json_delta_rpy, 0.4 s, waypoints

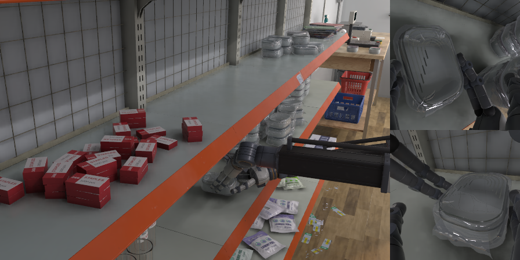R 843 60 695, 79 59 -20, 58 -81 -10, 126, tips 0 -75 145, 12 77 145, -12 77 145. L 858 47 730, 50 -60 -63, -26 -79 55, 126, tips 0 75 145, 12 -76 145, -12 -77 145. Camera 370 1323 1399, 41 -84 -35, -90 -44 1

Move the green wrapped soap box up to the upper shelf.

{"right": {"position": {"x": -11.6, "y": 8.2, "z": 4.0}, "rotation": {"roll": 0.2, "pitch": 0.0, "yaw": 0.9}, "grip": 0.95, "thumb": {"thumb_x": 0.0, "thumb_y": 0.3, "thumb_z": 0.2}, "index": {"index_x": 0.0, "index_y": -10.4, "index_z": 4.2}, "middle": {"middle_x": 0.0, "middle_y": -14.2, "middle_z": 5.4}}, "left": {"position": {"x": -10.5, "y": -0.4, "z": 4.0}, "rotation": {"roll": -0.6, "pitch": -0.4, "yaw": -0.5}, "grip": 0.95, "index": {"index_x": 0.0, "index_y": 11.0, "index_z": 4.3}, "middle": {"middle_x": 0.0, "middle_y": 11.5, "middle_z": 4.5}}}
